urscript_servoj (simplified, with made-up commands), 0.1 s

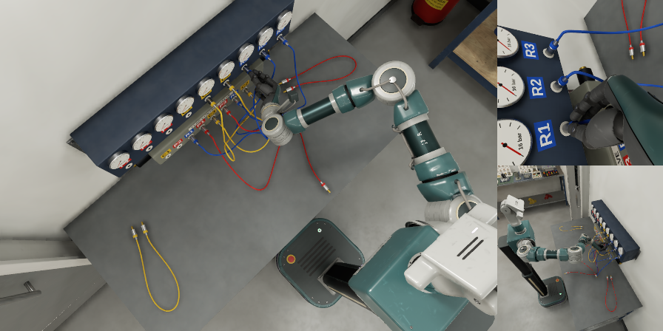R joints 95 26 -120 93 -153 84 61, 701 -149 328, 100 -2 -2, -2 -77 -64, 0, tips 16 38 125, 21 55 126, 4 52 123, -10 40 66, -21 39 59. Torso joints 867. Base. Camera 333 222 1322, 16 -15 -97, -69 -72 0
servoj([1.6612, 0.4550, -2.1008, 1.6151, -2.6630, 1.4577, 1.0625])
rq_move(254)
set_thumb([0.016, 0.038, 0.125])
set_index([0.021, 0.055, 0.126])
set_middle([0.004, 0.052, 0.123])
set_ring([-0.010, 0.040, 0.066])
set_little([-0.021, 0.039, 0.059])
set_torso([0.867])
set_base([0.000, 0.000, 0.0000])

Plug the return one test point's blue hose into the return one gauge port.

servoj([1.6588, 0.4405, -2.0938, 1.5644, -2.6685, 1.4311, 1.0517])
set_thumb([0.012, 0.044, 0.124])
set_middle([0.004, 0.057, 0.127])
set_base([0.000, 0.000, 0.0001])
